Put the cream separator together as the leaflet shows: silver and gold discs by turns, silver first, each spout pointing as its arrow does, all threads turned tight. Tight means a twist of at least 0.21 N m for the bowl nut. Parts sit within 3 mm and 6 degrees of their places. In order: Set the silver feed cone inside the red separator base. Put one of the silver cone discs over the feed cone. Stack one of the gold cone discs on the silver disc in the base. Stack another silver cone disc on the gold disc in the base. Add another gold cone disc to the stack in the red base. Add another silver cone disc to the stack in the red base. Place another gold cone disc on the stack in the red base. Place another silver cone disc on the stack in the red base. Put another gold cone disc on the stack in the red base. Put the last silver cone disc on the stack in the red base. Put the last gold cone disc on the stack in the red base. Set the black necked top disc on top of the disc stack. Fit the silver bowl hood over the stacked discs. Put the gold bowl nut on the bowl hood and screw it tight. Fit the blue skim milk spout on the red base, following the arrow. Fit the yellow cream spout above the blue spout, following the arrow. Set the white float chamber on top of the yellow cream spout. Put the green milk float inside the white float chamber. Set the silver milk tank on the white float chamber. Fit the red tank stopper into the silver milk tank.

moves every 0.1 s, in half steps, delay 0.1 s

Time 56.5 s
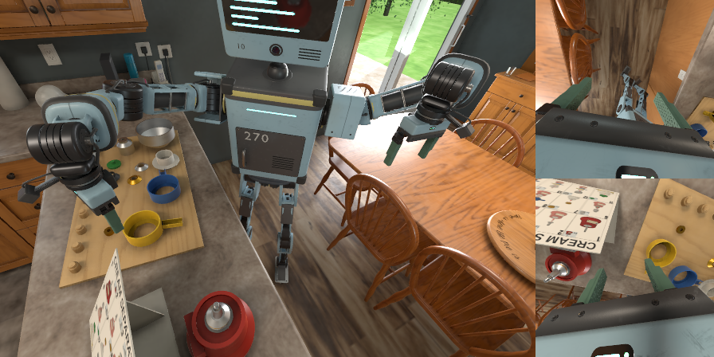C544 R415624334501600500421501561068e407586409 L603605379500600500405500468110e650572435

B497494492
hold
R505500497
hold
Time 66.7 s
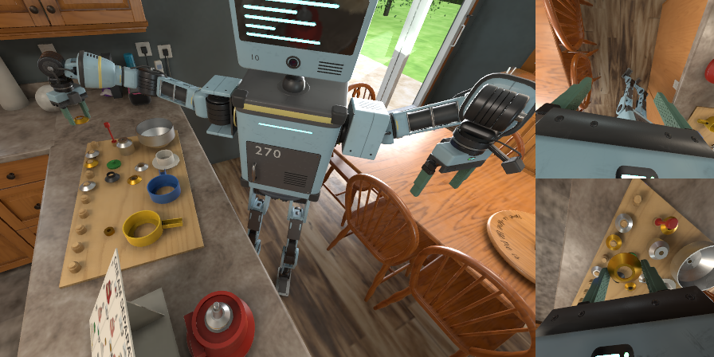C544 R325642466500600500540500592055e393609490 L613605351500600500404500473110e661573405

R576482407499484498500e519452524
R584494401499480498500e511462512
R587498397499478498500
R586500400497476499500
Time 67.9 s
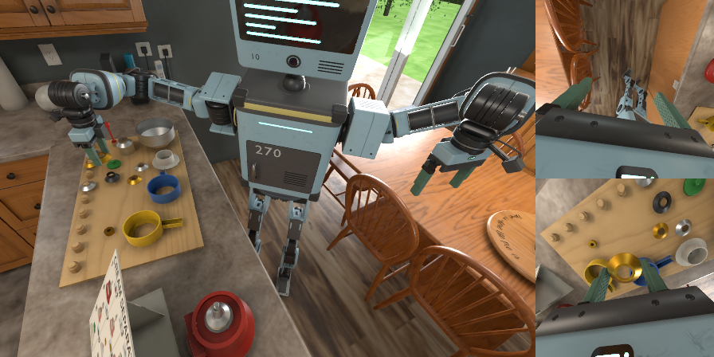C544 R377638403500600500486500599055e388605477 L613605351500600500404500473110e661572406

R588502405500468500500
R589500407499468498500
R591500406499468498500
R592500408498468501500e509520381
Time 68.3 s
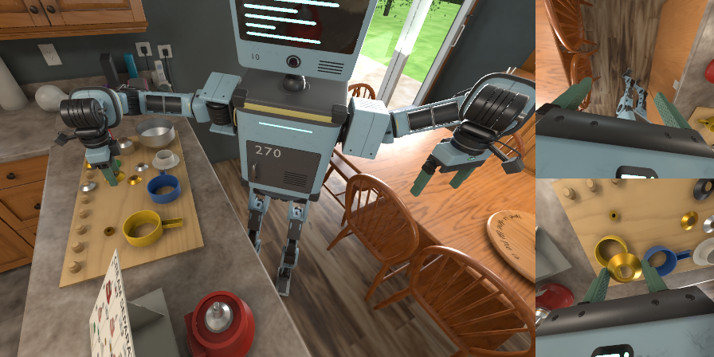C544 R396639382500600500463500593055e384612455 L613605351500600500404500473110e661572406

R592502408500466500500e516500386
R592500408500466500500e524478393
R593498410498468501500e530462401
R591498411498470501500e538458404
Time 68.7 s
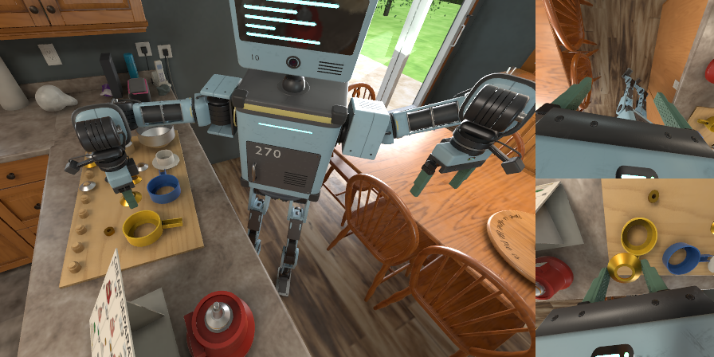C544 R416639361500600501441499580055e387613429 L613605351500600500404500473110e661573405

R591504411500470500500e547464404
R593502410497470499500e556476404
R594500411497472499500e565486404
R595504413500474500500
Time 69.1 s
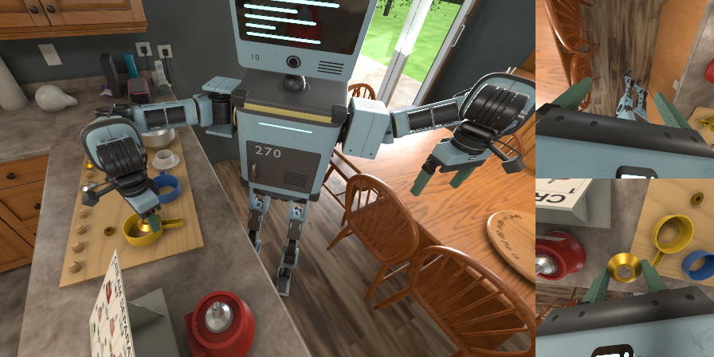C544 R433639344500600500426500567055e397605407 L613605351500600500404500473110e661572406

R597502412498474501500
R597500412498474501500
R595502413500476500500
R596506415497478499500
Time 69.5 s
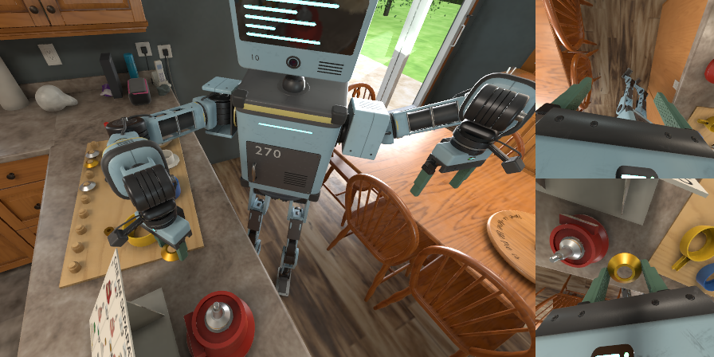C544 R456640322500600501413499549055e415603387 L613605351500600500404500473110e661573405

R594508416497480499500
R585514425497484499500
R575522432498488501500
R553528450498492501500
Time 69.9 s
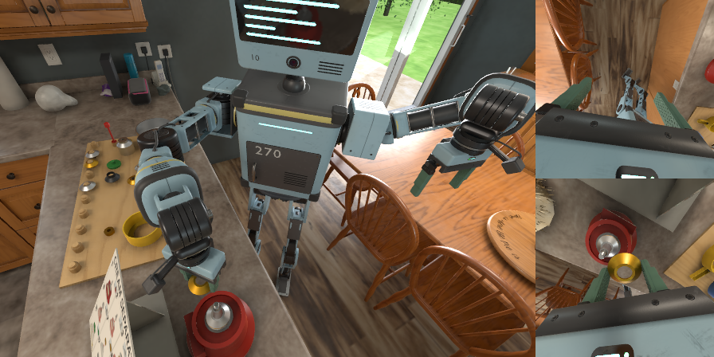C544 R475642304500600501407500536055e441601373 L613605351500600500404500473110e661573405

R530530471
R511524486499498498500
R504514494
R502506499
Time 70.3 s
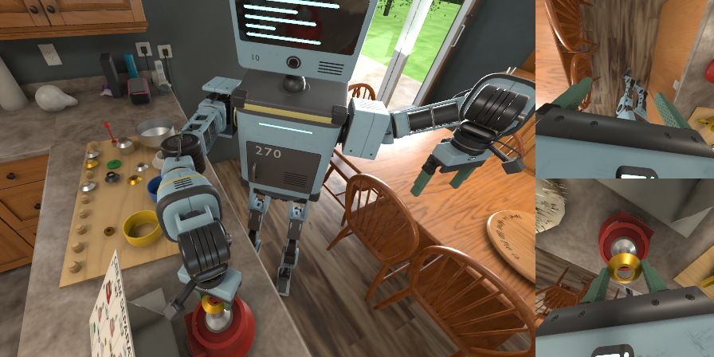C544 R481648298500600500406500533055e455603369 L613605351500600500404500473110e661573405

hold
R500500500
hold
hold
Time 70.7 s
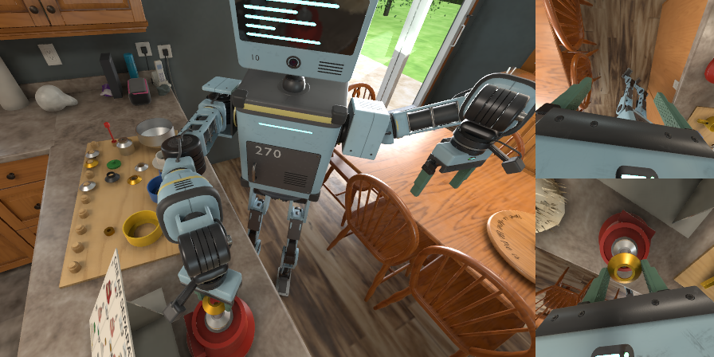C544 R482648298500600500406500533055e456603369 L613605351500600500404500473110e661573405

R499510498
R501518497
R501524497
R501524497
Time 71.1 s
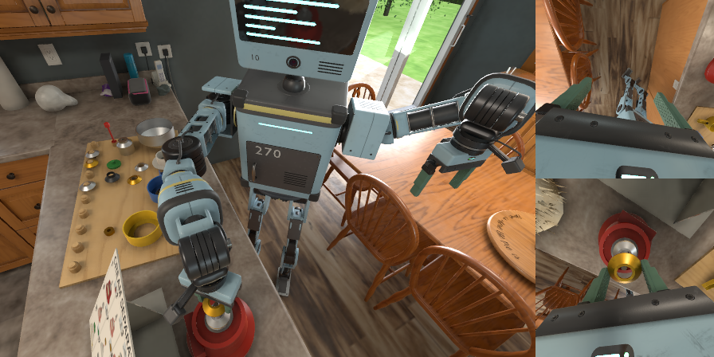C544 R482650298500600500406500533055e456605369 L613605351500600500404500473110e661573405

R500528500
R500534500
R500542500
R500546500
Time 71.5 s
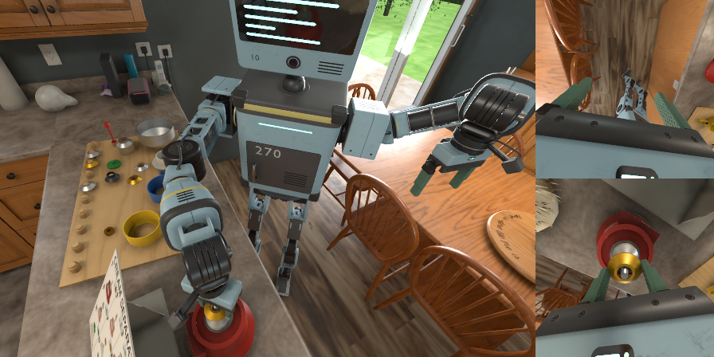C544 R482657297500600500406500533055e455608369 L613605351500600500404500473110e661573405

R500542500
R500536500
R500528500
R499520498
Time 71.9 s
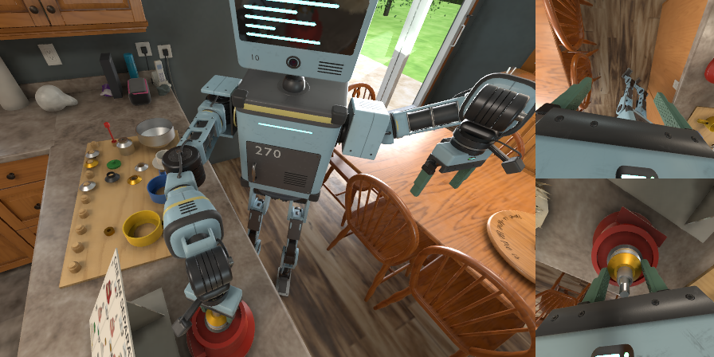C544 R482666298500600500406500533055e455613369 L613605351500600500404500473110e661573405

R500512500
hold
hold
R500502500500500500513
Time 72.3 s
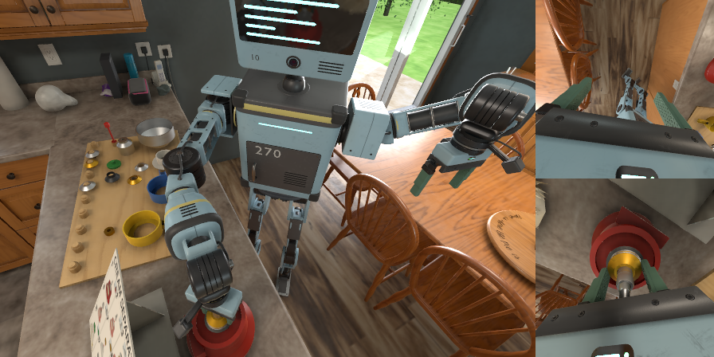C544 R482668297500600500406500533055e455614369 L613605351500600500404500473110e661573405

hold
hold
hold
R500494500
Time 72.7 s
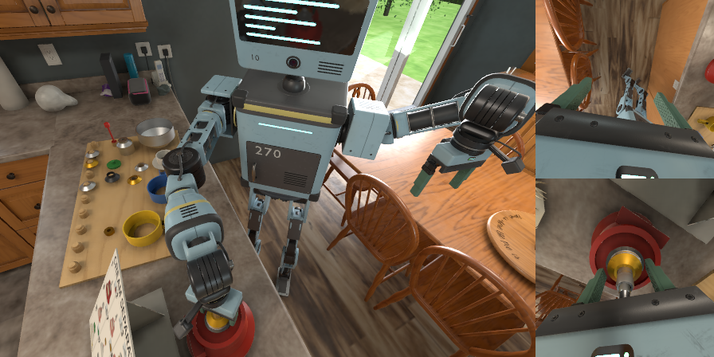C544 R482668297500600500406500533068e454614369 L613605351500600500404500473110e661573405

R498478501
R498458501
R494428505
R488406511
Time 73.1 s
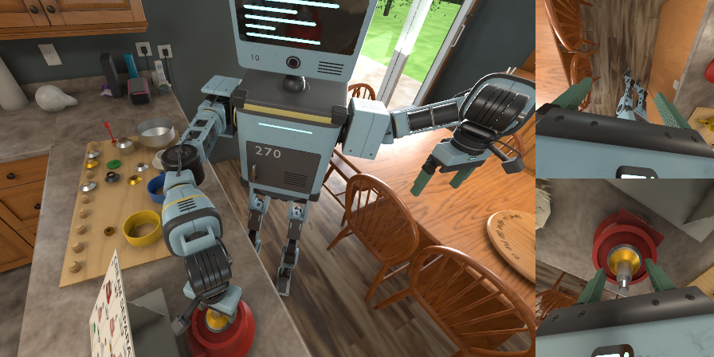C544 R481662298500600500406500533068e454612369 L613605351500600500404500473110e661573405

R472412524
R454436537
R433470553502502499500
R416498563
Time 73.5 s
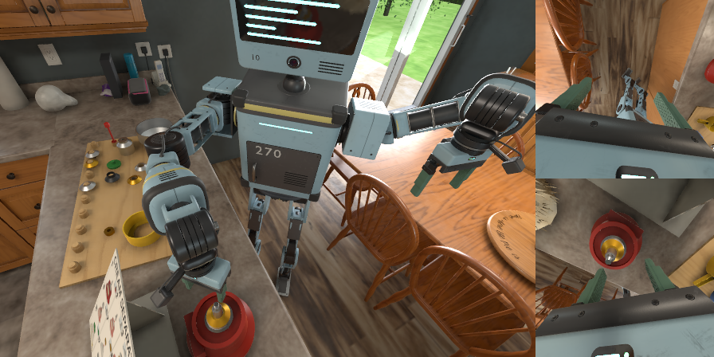C544 R474645304500600500406500533068e445603372 L613605351500600500404500473110e661573405

R405514573500504500500
R401518578
R400518581502502499500
R399520579502502499500
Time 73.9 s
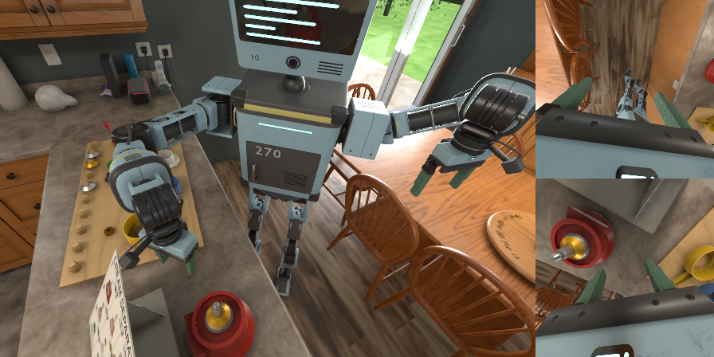C544 R454647320500600499406500535068e419606384 L613605351500600500404500473110e661573405

R399520579502504499500
R399522579
R401522578503504501500
R400520576
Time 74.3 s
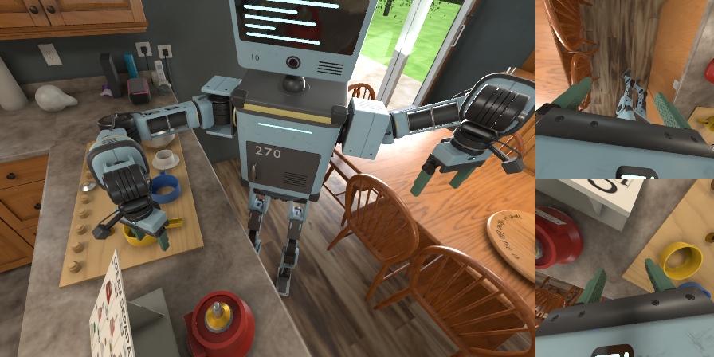C544 R432652338500600499407500537068e400610403 L613605351500600500404500473110e661573405

R398520577500504500500
R399520579500504500500
R401522578
R401522578500504500500
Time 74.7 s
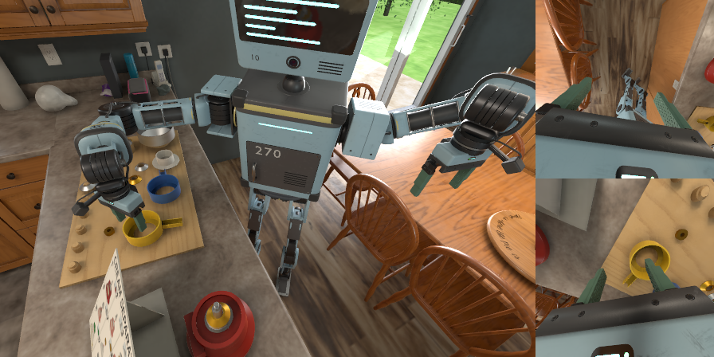C544 R413655354500600500408500540068e388613425 L613605351500600500404500473110e661573405

R401522578
R401522578500504500500
R398522577
R398522577501504502500
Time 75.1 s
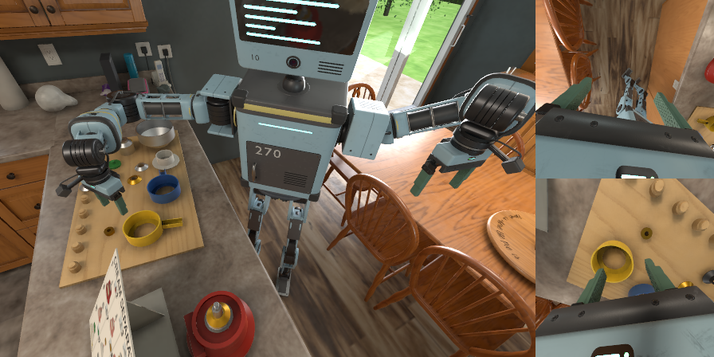C544 R389661373500600499409500542068e384613447 L613605351500600500404500473110e661573405

R401522578501504502500
R401522578500504500500
R401522578500504500500
R399522579
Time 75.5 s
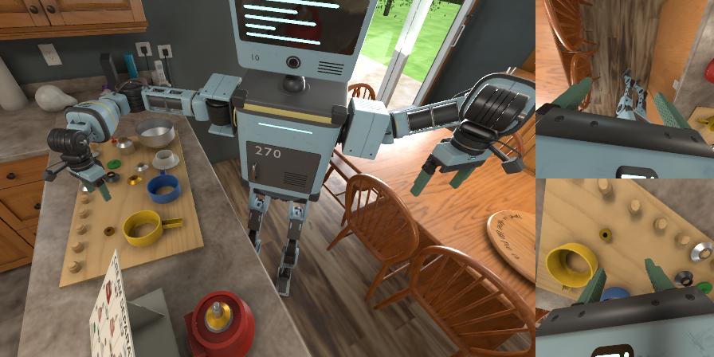C544 R371665389500600500410500544068e385612464 L613605351500600500404500473110e661573405

R401522578501502502500
R401524578501504502500e507502530
R401528578e506506520 Le500498500
R405532573
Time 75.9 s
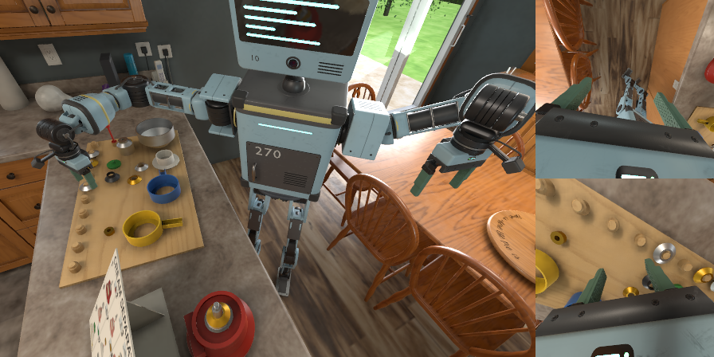C544 R347671409500600501412500547068e387611473 L613605351500600501404500473110e661573405

R414534564498502501500
R432552555
R459546530
R485538510
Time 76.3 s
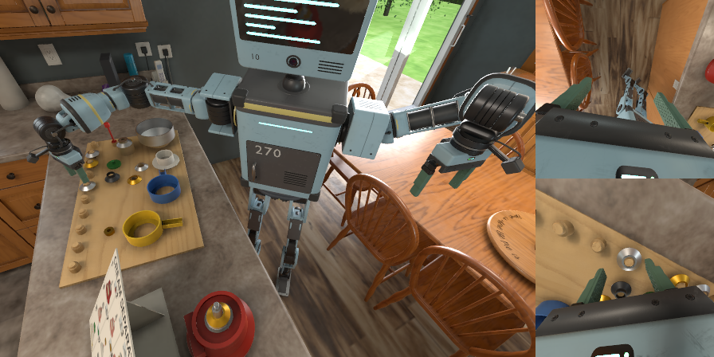C544 R331678422501600500412501548068e386612473 L613605351500600500404500473110e661572405

R498524501501500502500
R500510500
hold
R499502498
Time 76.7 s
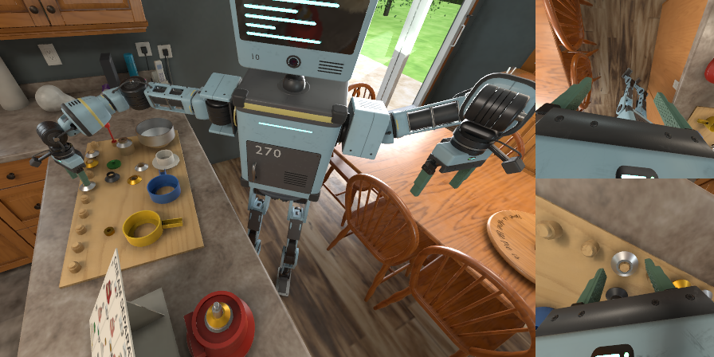C544 R329684423500600500412500548068e386612471 L613605351500600500404500473110e661572405

hold
hold
hold
R505512506
R511526512
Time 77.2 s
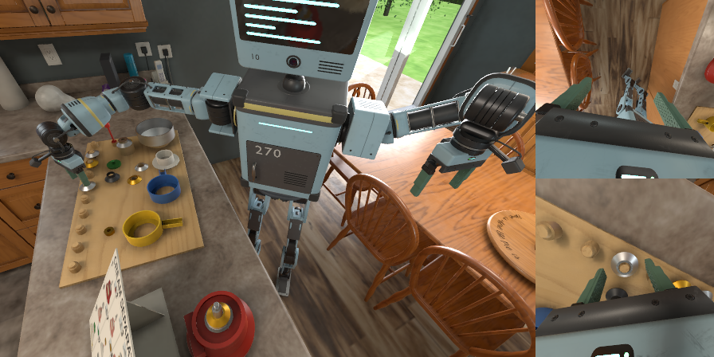C544 R329684423500600500412500548068e386612471 L613605351500600500404500473110e661572405

R508532512
R504530507
R501526502
R500522500
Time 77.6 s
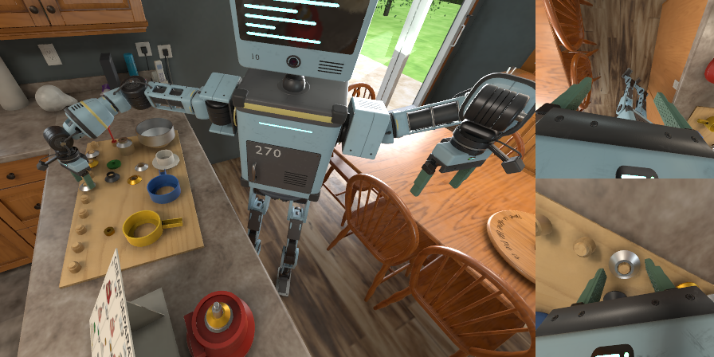C544 R331689425500600500412500548068e386612472 L613605351500600500404500473110e661572405

R500512500
hold
R500500500
hold
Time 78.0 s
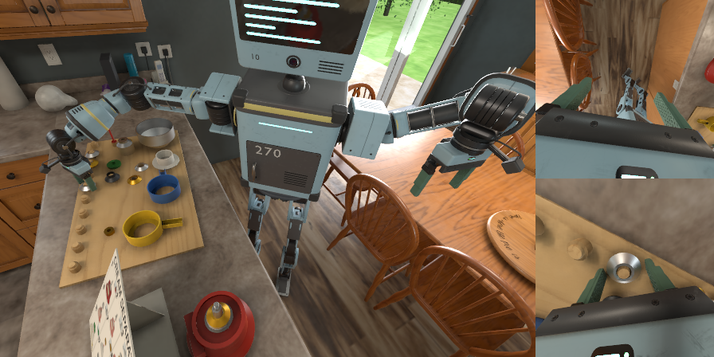C544 R331693425500600500412500548068e386613471 L613605351500600500404500473110e661572405

hold
R500500500500500500484
hold
hold
hold
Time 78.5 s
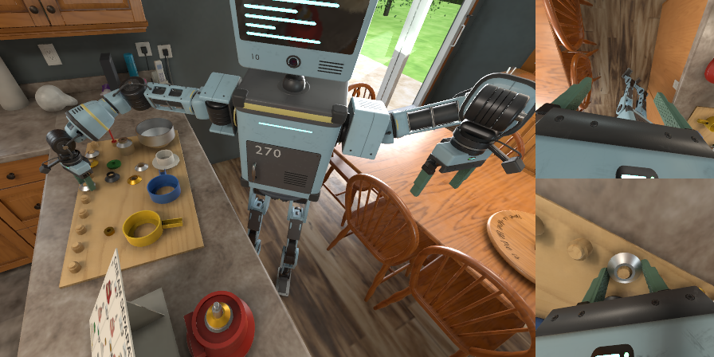C544 R331693425500600500412500548056e386613471 L613605351500600500404500473110e661572405

R500488500
R500470500500500500495
R508450494
R520438483500498500500
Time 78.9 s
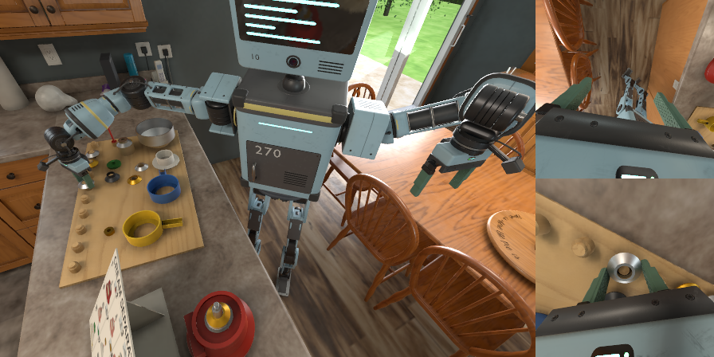C544 R331689425500600500412500548056e386612472 L613605351500600500404500473110e661572405

R545436466500494500500
R572444443500490500500
R589454428499486498500e500502500
R597464421501482497500e496510488
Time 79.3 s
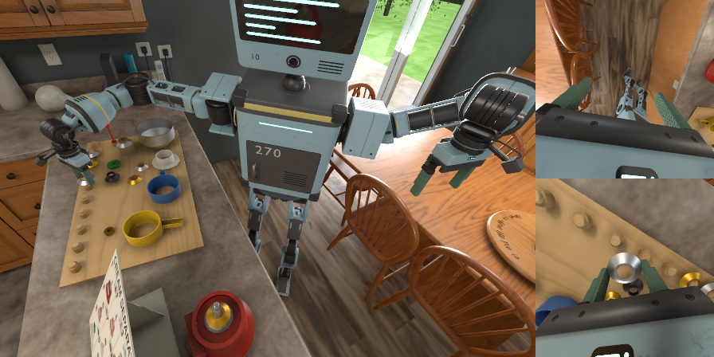C544 R342676415499600500410499543056e387610476 L613605351500600500404500473110e661572405

R598470420502480499500
R598470419500480500500
R599478422501478497500
R600474419499476498500
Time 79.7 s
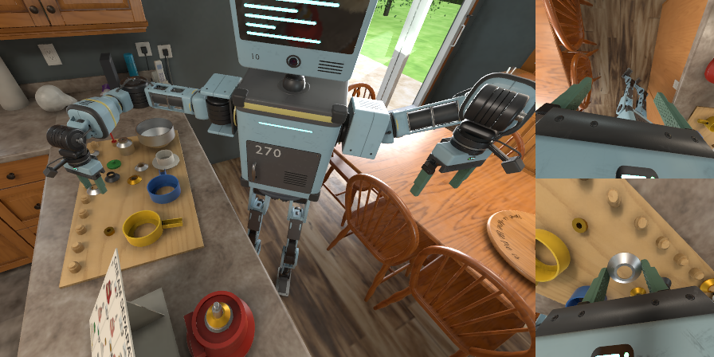C544 R363669398499600500404499529056e386611471 L613605351500600500404500473110e661572406

R600474419499476498500
R600474419500476500500
R598474420500474500500
R599474422500472500500
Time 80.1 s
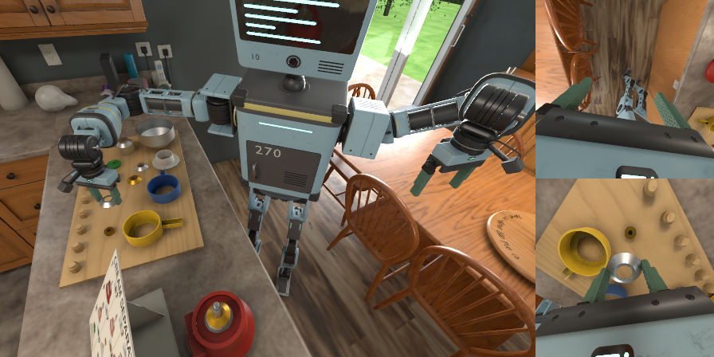C544 R384664380499600500401499511056e384612458 L613605351500600500404500473110e661572405

R601474421499472498500
R600474419499472498500
R598474420500472500500e520492395
R598474420500472500500
